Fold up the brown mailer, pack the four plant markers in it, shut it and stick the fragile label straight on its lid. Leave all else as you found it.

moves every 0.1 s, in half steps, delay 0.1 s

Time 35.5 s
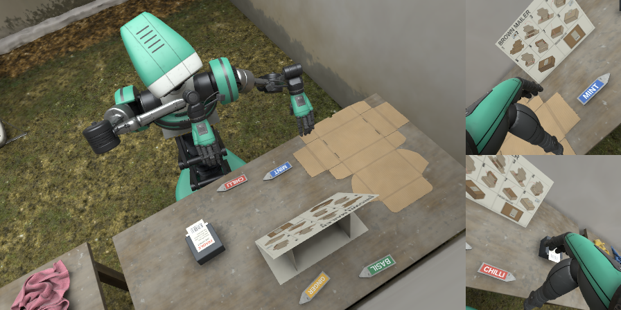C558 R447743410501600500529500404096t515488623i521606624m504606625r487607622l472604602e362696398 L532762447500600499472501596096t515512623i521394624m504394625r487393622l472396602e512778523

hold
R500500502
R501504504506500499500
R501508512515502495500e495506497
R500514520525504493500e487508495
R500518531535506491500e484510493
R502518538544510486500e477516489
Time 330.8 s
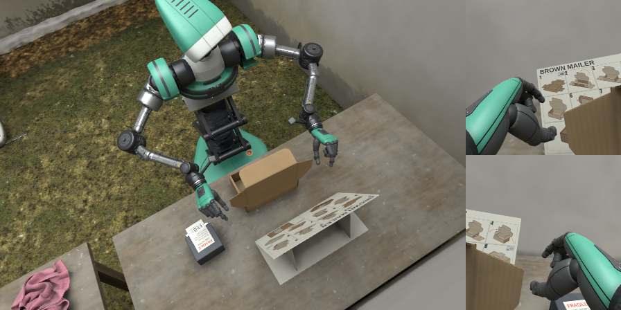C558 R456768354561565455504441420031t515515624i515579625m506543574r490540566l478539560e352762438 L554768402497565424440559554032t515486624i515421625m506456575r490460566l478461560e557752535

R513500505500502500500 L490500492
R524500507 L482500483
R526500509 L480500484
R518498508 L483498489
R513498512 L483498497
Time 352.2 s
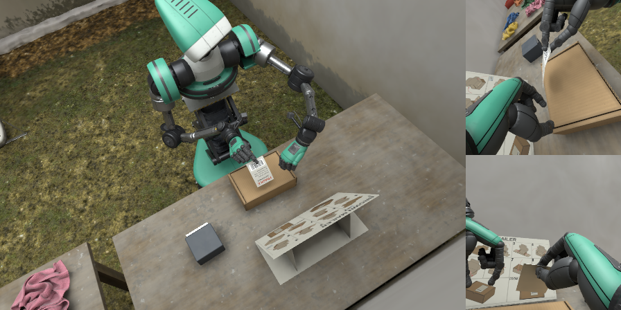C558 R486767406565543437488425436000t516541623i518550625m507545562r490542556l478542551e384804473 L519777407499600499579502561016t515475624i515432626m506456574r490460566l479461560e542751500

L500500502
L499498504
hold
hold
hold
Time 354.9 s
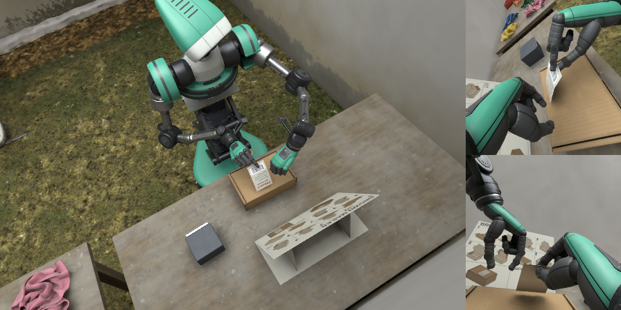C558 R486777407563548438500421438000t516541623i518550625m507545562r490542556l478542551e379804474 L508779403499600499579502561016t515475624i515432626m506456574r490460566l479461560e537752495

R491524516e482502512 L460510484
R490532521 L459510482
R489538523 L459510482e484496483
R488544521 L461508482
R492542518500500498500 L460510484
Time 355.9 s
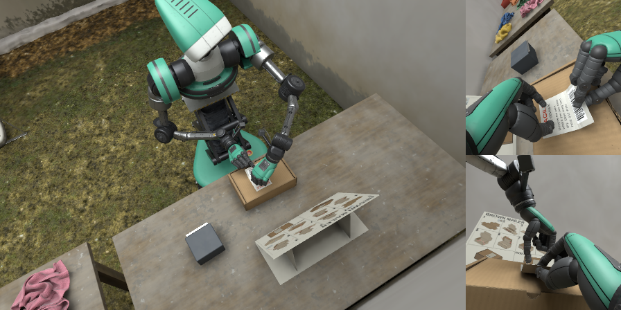C558 R483792414563547438499421439000t516541623i518550625m507545562r490542556l478542551e372805482 L490792399499600499579501561016t515475624i515432626m506456574r490460566l479461560e531758492

L499528504
hold
hold
L500520500
hold
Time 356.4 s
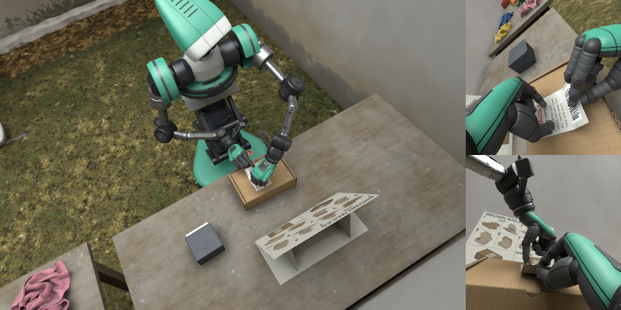C558 R483792414563547438499421439000t516541623i518550625m507545562r490542556l478542551e372805482 L490793400499600499579502561016t515475624i515432625m506456574r490460566l479461560e531759492

Rt504512496i502485493
R500496500t501504499i500495498 L502518502t501499501
R500492500t500499500i500501500 L502516500i500498500
R500490500t500499500
R500488500t501499500i501502500 L500516500i500499500
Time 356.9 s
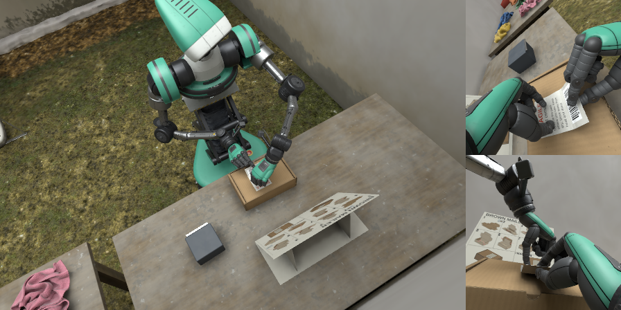C558 R483791414563547438499421439000t515538624i517551625m507545562r490542556l478542551e372805482 L490793400499600499579501561017t515475625i515431625m506456574r490460566l479461560e531759492

R497490505t501499499i500503500
R496492509t501495499i499508500m500499502r500499501l500499501 Li500501500
R491494516t501492500i498510501m500499505r500497503
R485494526t501491500i498509500m500497506r500498506l500499504 Lt501500500
R473496535t502493500m500499506l500499503e468496515
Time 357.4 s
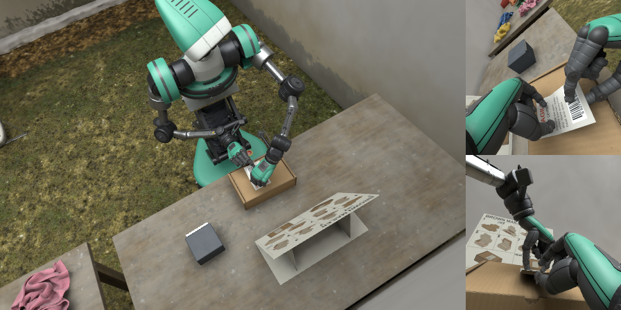C558 R481790416563547438499421439009t514528624i516561625m507544567r490540559l478541552e371805484 L489793400499600499579501561016t518475625i516432625m506456574r490460566l479461560e531759492

R467492538504500501500t502496500i499502500m500501504l501499506e462494514 L504514501i499499500
R483480514514502507500t500501500m500501504r500500502l500500503 L504504501t496500499
R509468484523500511500t500504500r500500502l500500503 L505494497
R529472453528498515500t499505501r500500502l500500502 L512490481t497501500
R538486437526498515500m499500502r500500502 L516492470t500501500
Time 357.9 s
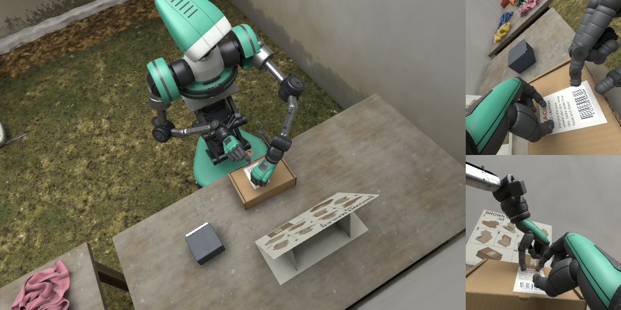C558 R480785417560559445504430429010t515529624i515563625m507544573r490540564l478540558e372805481 L490793399499600499579502561016t514474624i515431625m506456574r490460566l479461560e530758491

R539504426519500512500r500500502 L511508475
R536522429514500507500e545488452 L504520489t501500500
R527534445l501499501 L500518500
R517538466
R506534482
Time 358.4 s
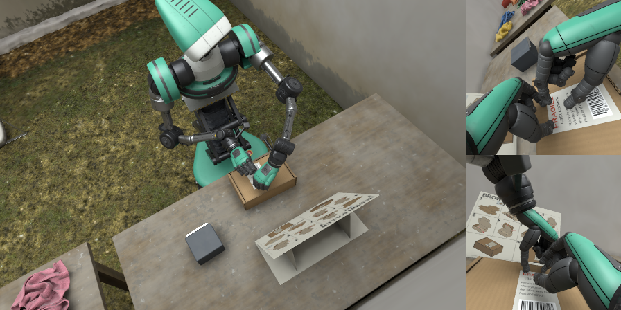C558 R487790403556567452507438422008t515530625i515563625m506544574r490540566l479539560e382803471 L492793395499600499579502561016t514475624i515431625m506456574r490460566l479461560e528757489

R501524494
R494514509 Lt501500501
R489508523
R482504532t500498500
R479502537t499496500 Lt501500501
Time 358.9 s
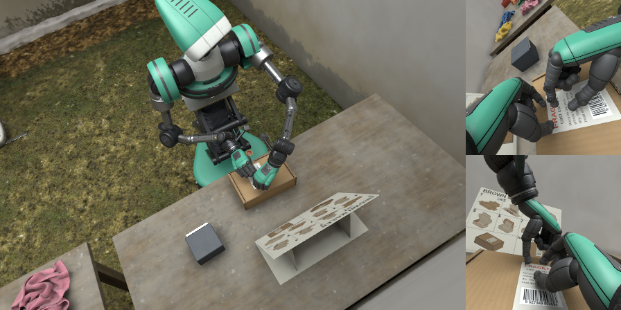C558 R485793406556567452507438422006t516533624i515563625m506544574r490540566l479539560e380805475 L492793395499600499579502561016t514475624i515431625m506456574r490460566l479461560e528757489

R480504541e474504522
R482504539t499496500
R484502530
R488502521t499495501
R494502511 Lt502500500
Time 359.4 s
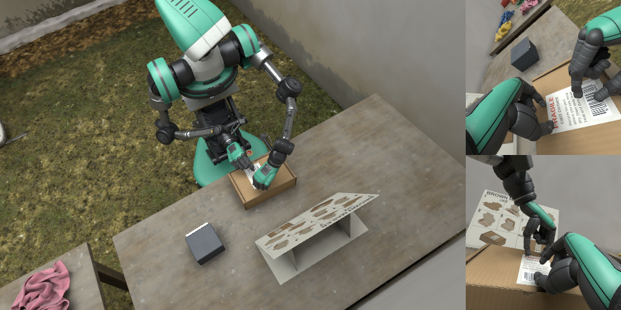C558 R481793415556567452507438422007t515531624i515563625m506544574r490540566l479539560e374805480 L492793395499600499579501561016t514475625i515431625m506456574r490460566l479461560e528757489

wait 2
Rt499495501
R500498498t499492501i500503500 L502510502t502503500i500497500
R500476498t499485501i500509500 L505482503500498500500t502510500i500492500
R495448497t499477500i500514500 L514446507498494502500t502513500i500491500
R479424496t499484500e502492473 L538418523497486503500t500509500e545472529
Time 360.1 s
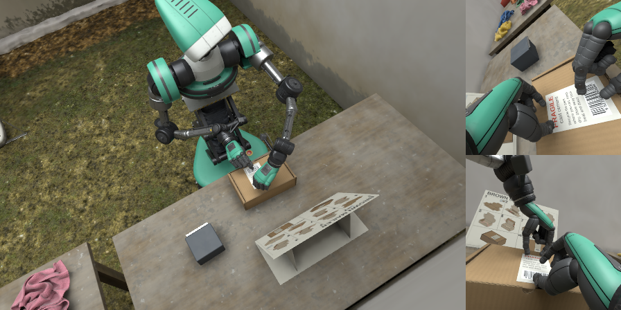C558 R480791416556567452507438422020t515522625i515569626m506544574r490540566l479539560e375805480 L492791396499600499579501562024t516480625i515426625m506456574r490460566l479461560e529756489

R458418495t500496500e487488468 L565414543497476503500t499502500
R441418490t501504500e474484467 L582418556495470503500
R438426489 L579426555495470503500
R459452492 L553454536
R485480497 L519482514500492500500
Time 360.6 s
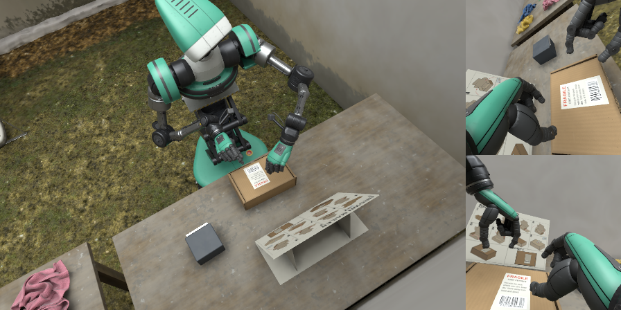C558 R468771414557567452507438422031t515515624i515578626m506544574r490540566l479539560e370802473 L509771406498600494564506577031t516485625i515422625m506456574r490460566l479461560e544751503

R498498498t500501500
L500500498
hold
hold
hold
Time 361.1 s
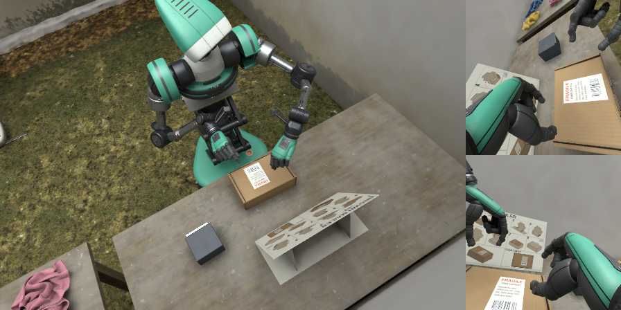C558 R468770414556567452507438422030t515516624i515578626m506544574r490540566l479539560e370802473 L510770407498600495563505578031t515485625i515422625m506456574r490460566l479461560e544751503

L498500500
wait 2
L500500500
hold
R478490484t500494500i500506500 L511490506t499505500i500495500
R440472458t500489500i500511500 L534476517t499511500i500489500
R409456438t500488500i500512500e422462470 L553462526t500512500i500488500
R399452430e414450469 L558458531
